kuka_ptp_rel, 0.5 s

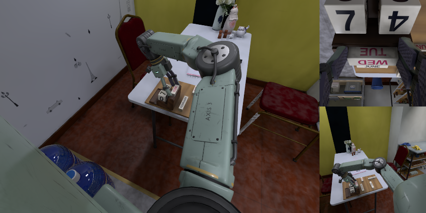R joints -10 108 -113 69 -78 103 -27, 723 296 828, 8 -49 -87, 99 16 0, 69. Torso joints 599. Base. Head 33 49. Camera 221 43 1325, 55 36 -75, 55 -84 0

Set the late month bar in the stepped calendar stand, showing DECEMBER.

PTP_REL {A1 0.11, A2 0.63, A3 0.38, A4 -0.05, A5 0.33, A6 0.52, A7 -0.27}
GRIP(81.0)
